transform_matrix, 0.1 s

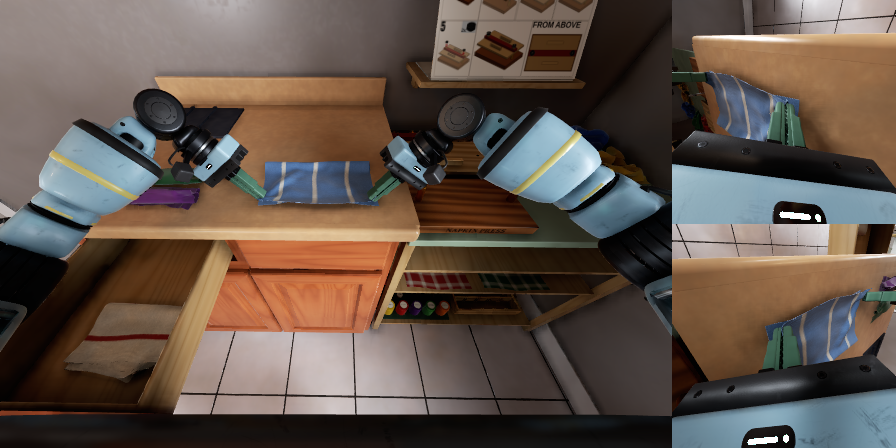R 592 -86 924, -2 61 -79, -11 78 61, 2. L 594 174 926, -5 -62 -78, 16 77 -62, 1. Base. Head 0 49. Camera 209 0 1257, 66 0 -75, 0 -100 0
right matrix: -0.993 -0.114 -0.018 0.592 -0.101 0.784 0.612 -0.086 -0.056 0.610 -0.790 0.924; gripper: 0.002
left matrix: -0.986 0.162 -0.050 0.594 0.158 0.770 -0.618 0.174 -0.062 -0.617 -0.784 0.926; gripper: 0.001
base: 0.000 0.000 0.000
head: 0.001 0.848

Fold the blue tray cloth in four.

right matrix: -0.993 -0.114 -0.018 0.592 -0.101 0.784 0.613 -0.087 -0.056 0.611 -0.790 0.924; gripper: 0.016
left matrix: -0.986 0.162 -0.050 0.594 0.158 0.769 -0.619 0.174 -0.062 -0.618 -0.784 0.926; gripper: 0.016
head: 0.003 0.848
